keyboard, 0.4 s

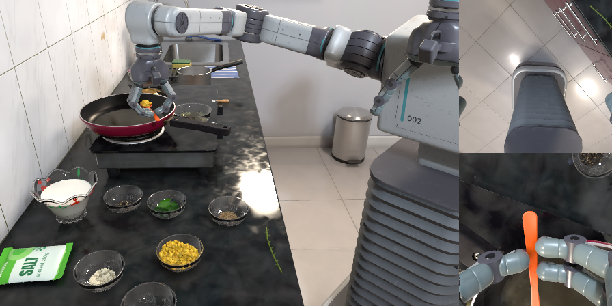R -193 379 926, -1 100 -2, -91 -2 -42, 5, tips 0 -14 130, 12 8 131, -12 8 130. L 300 231 554, 0 100 0, -72 0 69, 126, tips 0 75 145, 12 -74 147, -12 -74 147. Camera 563, 0 46 89, 100 -1 0

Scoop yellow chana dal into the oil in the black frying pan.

R> w1 x4
